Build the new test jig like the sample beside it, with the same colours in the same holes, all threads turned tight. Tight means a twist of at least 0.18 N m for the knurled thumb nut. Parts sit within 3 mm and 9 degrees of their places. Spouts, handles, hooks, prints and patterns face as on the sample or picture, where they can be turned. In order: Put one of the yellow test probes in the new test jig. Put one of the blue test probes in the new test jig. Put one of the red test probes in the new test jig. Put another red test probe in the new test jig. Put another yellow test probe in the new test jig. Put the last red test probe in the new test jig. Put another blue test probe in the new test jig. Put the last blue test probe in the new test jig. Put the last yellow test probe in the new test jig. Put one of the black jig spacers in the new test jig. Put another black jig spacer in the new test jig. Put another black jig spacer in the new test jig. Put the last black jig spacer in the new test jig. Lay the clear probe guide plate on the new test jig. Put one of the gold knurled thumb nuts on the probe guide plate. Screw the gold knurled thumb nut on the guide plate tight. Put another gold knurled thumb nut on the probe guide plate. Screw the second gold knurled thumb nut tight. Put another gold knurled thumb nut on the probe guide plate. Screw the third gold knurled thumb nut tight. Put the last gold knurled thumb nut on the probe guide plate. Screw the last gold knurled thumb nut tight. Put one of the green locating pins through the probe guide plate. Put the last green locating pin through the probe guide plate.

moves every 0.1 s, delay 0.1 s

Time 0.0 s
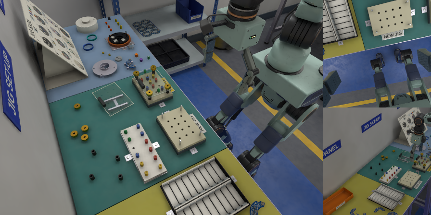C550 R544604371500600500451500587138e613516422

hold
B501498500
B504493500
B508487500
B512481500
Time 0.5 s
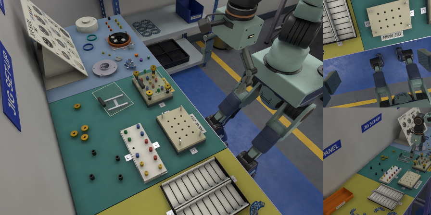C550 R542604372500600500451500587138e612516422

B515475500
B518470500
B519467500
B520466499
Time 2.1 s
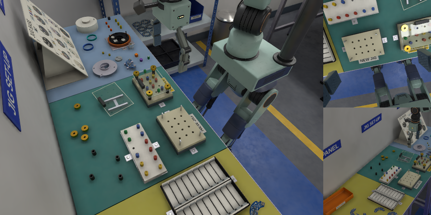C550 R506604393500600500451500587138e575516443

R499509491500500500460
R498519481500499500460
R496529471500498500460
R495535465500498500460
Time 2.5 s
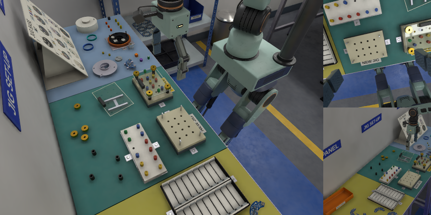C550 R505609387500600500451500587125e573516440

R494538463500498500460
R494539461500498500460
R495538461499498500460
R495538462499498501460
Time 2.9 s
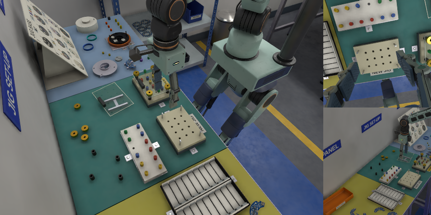C550 R502625371501600501448499585068e564521426

R494538462499498501464
R494538461499498500500
R494539461499498500500
R495539461499498501500
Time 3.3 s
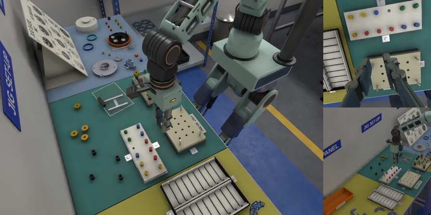C550 R500642355501600501445500584025e556531411

R495540463499498501500
R495540467499498500500
R496534479
R498526491
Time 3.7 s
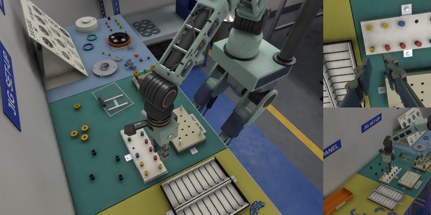C550 R498659340501600501443500582025e549544397

R499514498
R500505500
hold
hold
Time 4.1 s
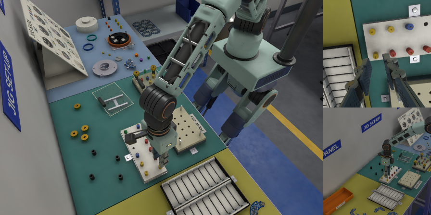C550 R498665339501600500443500582025e547549394

R500508499
R501516498
R501519498
R501516499
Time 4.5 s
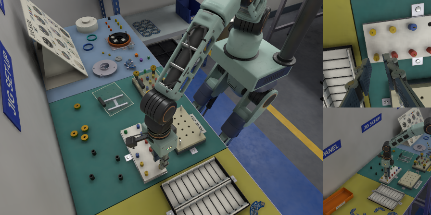C550 R498669338501600500443500582025e546550393

R500515500
R500513500
R500508500
hold
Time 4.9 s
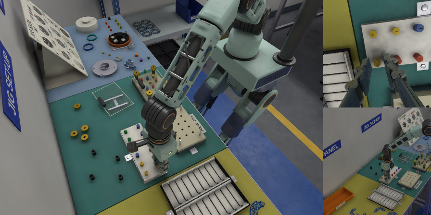C550 R498675338500600500443500582025e545553391

hold
R500500500500500500475
R500500500
hold
hold
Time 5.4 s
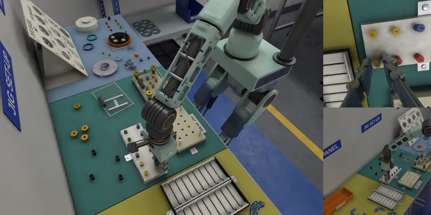C550 R498676338500600500443500582018e545554391

hold
hold
hold
hold
R500493500
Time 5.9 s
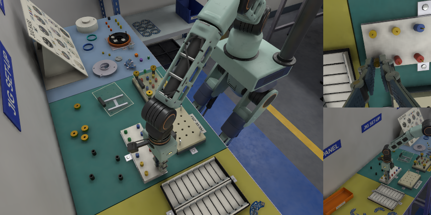C550 R498675338500600500443500582011e545554391

R500484500
R500470500
R501462503500499500500
R507464518500494500500
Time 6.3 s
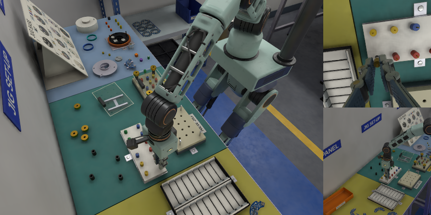C550 R498669338500600500443500582011e546550393

R514476534500488500500
R518487545500484500500
R520496550501483500500
R520500552501482500500
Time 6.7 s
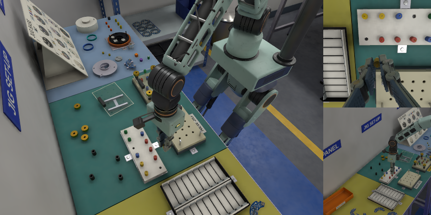C550 R503657350500600499431500572011e551537404

R521500552501482499500
R521500552501482499500
R521500552501482500500
R520502551501482500500
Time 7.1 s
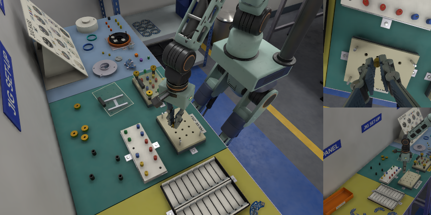C550 R512657373500600499414500551011e556527419

R518506547501483499500
R512515531501489499500
R506520514
R502515503
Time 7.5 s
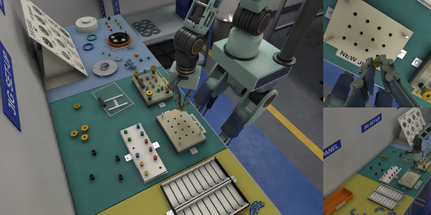C550 R519660392500600499405500530011e560522429

R500506501
hold
hold
R500500499
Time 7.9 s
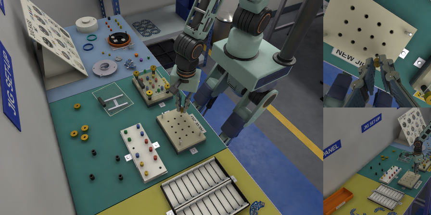C550 R520664393500600500405500530011e558523427

hold
hold
hold
R500508500e498503493
R500515500
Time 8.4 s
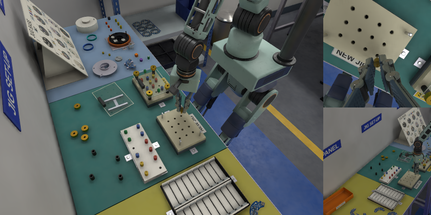C550 R520665393500600500405500530011e558523427

R500518500
R500516500
R500515500
R500515500
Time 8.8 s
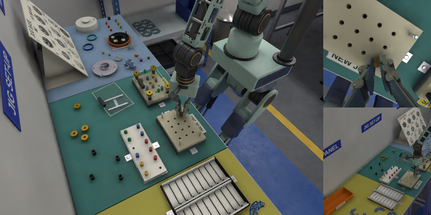C550 R520672393500600500405500530011e554526422

R500512500
hold
hold
R500508500
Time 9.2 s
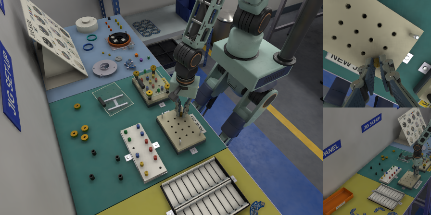C550 R520672393500600500405500530011e553527422

R500504500
R500502500
R500500500
hold
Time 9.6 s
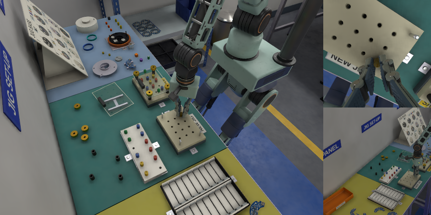C550 R520672393500600500405500530011e553527422

hold
hold
R500501500500500500510
R500501500500500500505
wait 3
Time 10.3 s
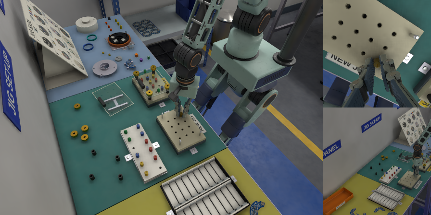C550 R520672393500600500405500530016e553527422

hold
R500499500
R500491500
R498481499500500500508
R488476494500501500500
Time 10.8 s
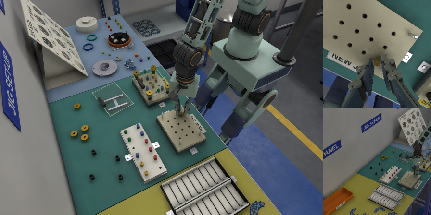C550 R520670393500600500405500530017e554526423

R475478487500503500500
R463487480500504500500
R455495476500505500500
R451501475500505500500
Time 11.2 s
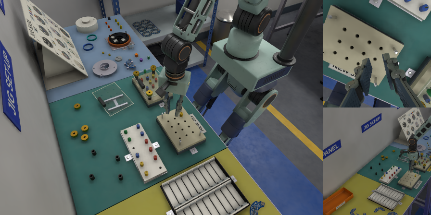C550 R508662386500600500406500534025e554525424

R451502475500505500500
R452503475499505500500
R456505476499505501500
R470513484
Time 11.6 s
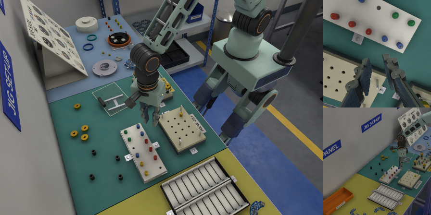C550 R487663376501600500409501541025e542535416

R486518492500501501500
R495514497
hold
hold
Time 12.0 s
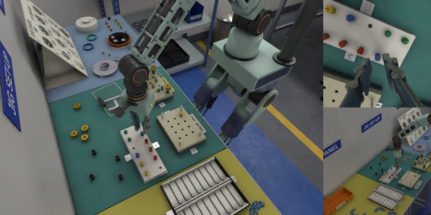C550 R481668372501600501410500543025e535543411

R501500500
hold
hold
R500504501
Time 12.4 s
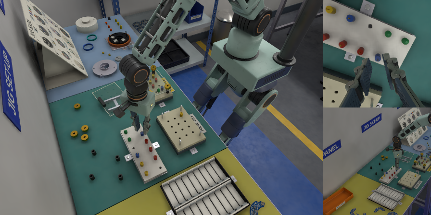C550 R481668372500600500410500543025e536542411

R499509501
R499512501
R500512500
R500512500
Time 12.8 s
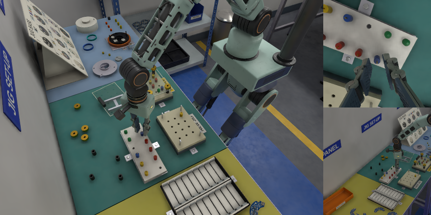C550 R480672372500600500410500543025e534544411

R500510500
R500506500
hold
hold
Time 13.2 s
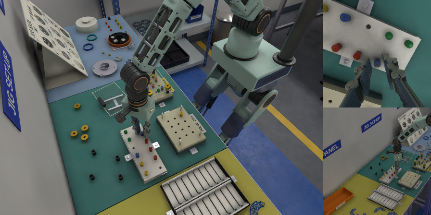C550 R481676372500600500410500543025e533546410

R500500500500500500475
hold
hold
hold
hold
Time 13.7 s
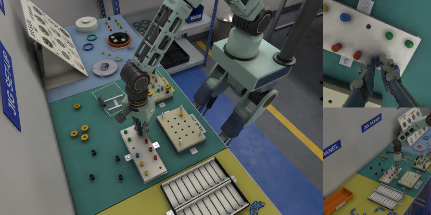C550 R481676372500600500410500543012e533546410

hold
hold
hold
R500492500
R500484500
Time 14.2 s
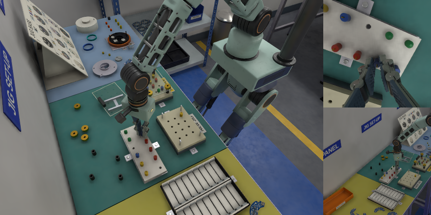C550 R481676372500600500410500543011e533546410

R500473500
R501467501
R510467506
R522472512
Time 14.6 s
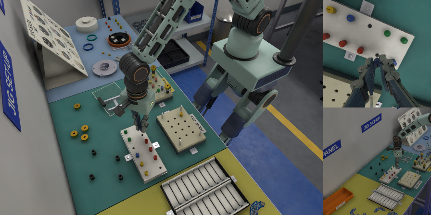C550 R481665373500600500410500543011e537541413

R533483517
R540494521
R543500522
R542501522
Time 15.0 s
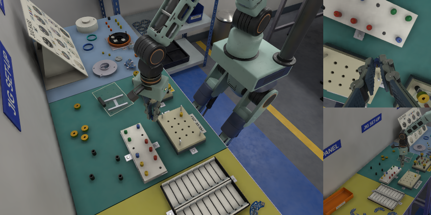C550 R494658380499600500410500543011e547530420

R540505521
R535510519
R522515512
R509517505
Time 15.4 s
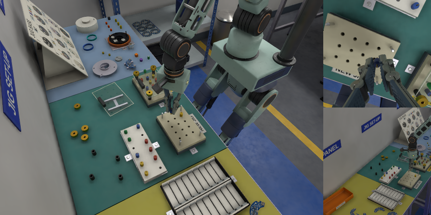C550 R511660389500600500410500543011e556524426

R502512501
R499505500
hold
hold
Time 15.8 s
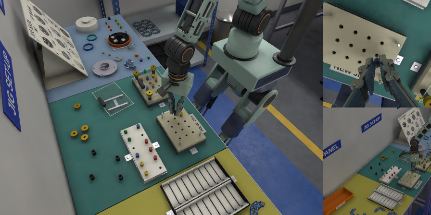C550 R513665390500600500410500543011e554525424

hold
R501507499e499503493
R501514499
R501517499
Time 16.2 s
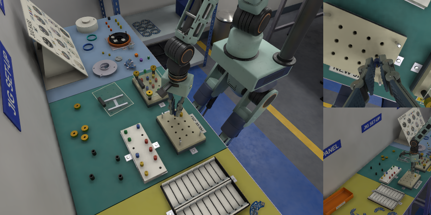C550 R513667390500600500410500543011e554526423

R500516500
R500515500
R500514500
R500512500
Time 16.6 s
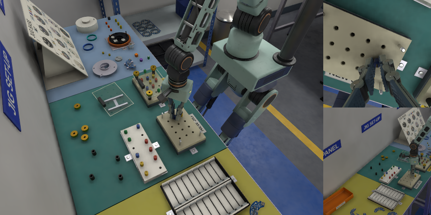C550 R513672390500600500410500543011e551529419

hold
hold
R500508500
R500504500
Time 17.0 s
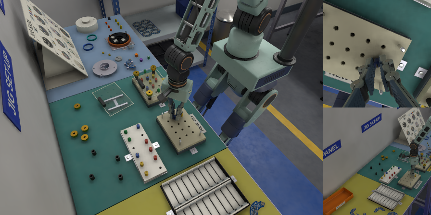C550 R513672390500600500410500543011e550529419

R500501500
R500500500
hold
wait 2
R500501500500500500510
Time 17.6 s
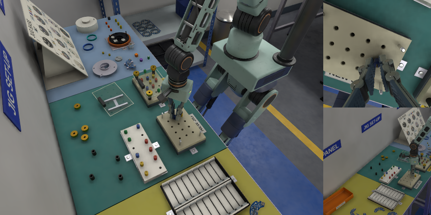C550 R513672390500600500410500543011e551529419

R500501500500500500505
hold
hold
R500498500
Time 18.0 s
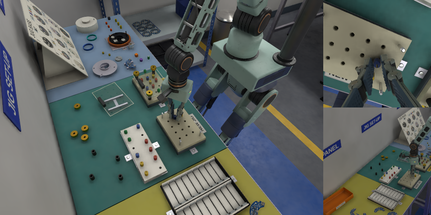C550 R513672390500600500410500543016e550529419

R500490500
R499482498500500500508
R491478492500499500500
R482481484500498500500
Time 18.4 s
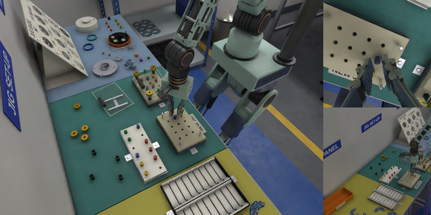C550 R513667389500600500410500543023e553527421

R473489475500497500500
R468497470500496500500
R465501467500495500500
R465501467500495500500
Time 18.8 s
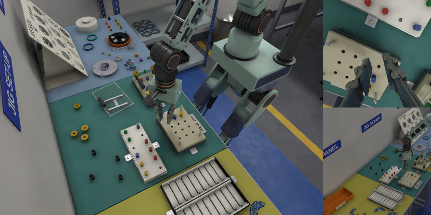C550 R501663378500600500408500538025e549530418

R465502468500495500500
R469505471499496501500
R479511481499497501500
R490515491
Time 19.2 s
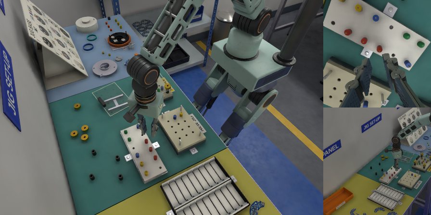C550 R487664365500600500405500532025e540540410

R497511497
hold
R500501500
hold
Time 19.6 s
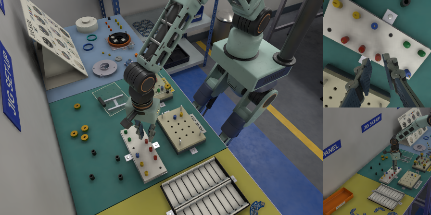C550 R485668363500600500405500531025e537544408

hold
hold
R500504501
R499509502
R499512502
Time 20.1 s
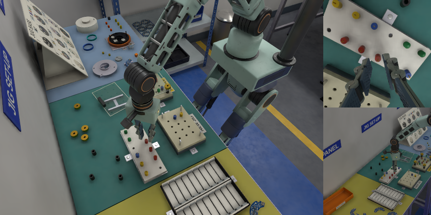C550 R485669363500600500405500531025e537544408

R500512501
R501511500
R500510500
R500506500
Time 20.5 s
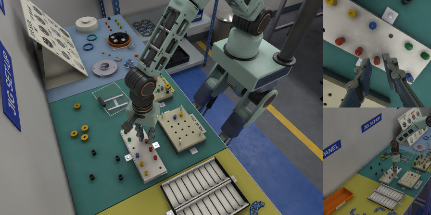C550 R485674364500600500405500531025e535546407

R500502500
hold
R500500500500500500475
hold
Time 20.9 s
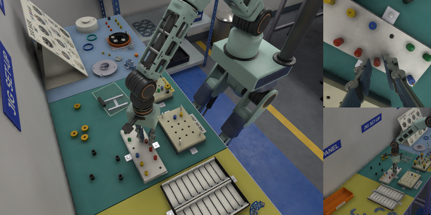C550 R485676364500600500405500531025e535547406

hold
hold
hold
hold
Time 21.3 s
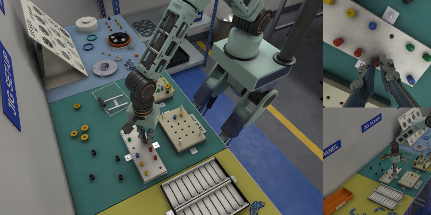C550 R485676364500600500405500531011e535547406

hold
hold
R500493500
R500484500
R500471500
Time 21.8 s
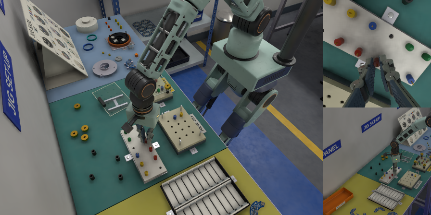C550 R485674364500600500405500531011e535546407

R503464501
R515468509500499500500
R530477518500497500500
R540488524500496500500
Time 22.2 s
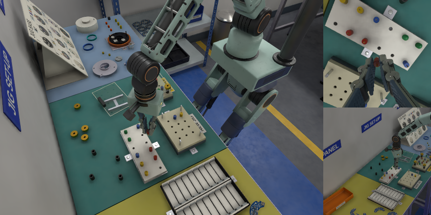C550 R489660367499600500405500530011e541538412

R544496526501496499500
R545500526501495499500
R545500526501495499500
R544502526501496499500
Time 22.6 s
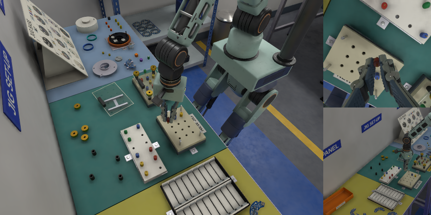C550 R508658378499600500403499524011e552528421

R541506524500496499500
R527512516500497499500
R513517508
R504514502
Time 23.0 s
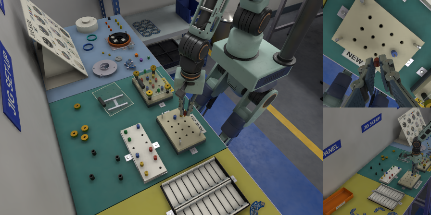C550 R523662387500600499402500519011e560523427

hold
R500500500
hold
hold
R500508500
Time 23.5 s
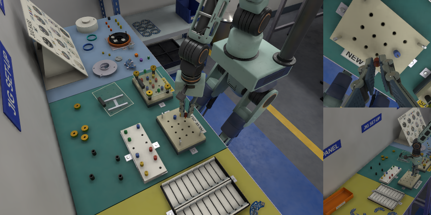C550 R523665387500600500402500519011e558524425

R499515500
R499517499
R500516500
R500516500
